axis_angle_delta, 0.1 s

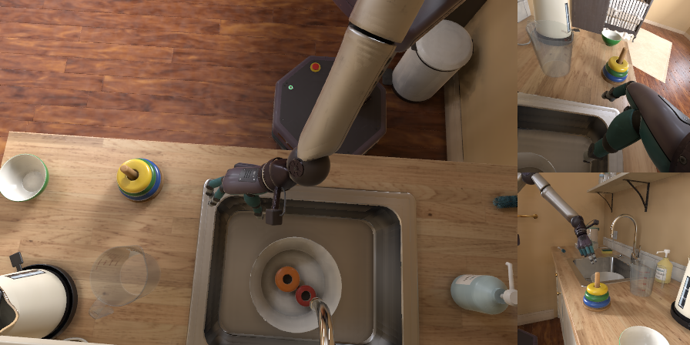R 659 195 289, 32 16 -93, 50 -86 2, 96, tips 15 -11 123, 24 100 126, 6 104 125, -10 40 66, -21 39 59. Camera 699 329 1125, -15 -19 -97, -76 65 -1

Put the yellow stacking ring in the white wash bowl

position: 3.5 -5.8 3.0; rotation: -0.01 0.01 -1.00 8.0; thumb: 0.0 0.0 0.0; index: 0.0 0.4 -0.2; middle: 0.0 0.0 0.0; ring: 0.0 0.0 -0.1; little: -0.1 0.0 0.0
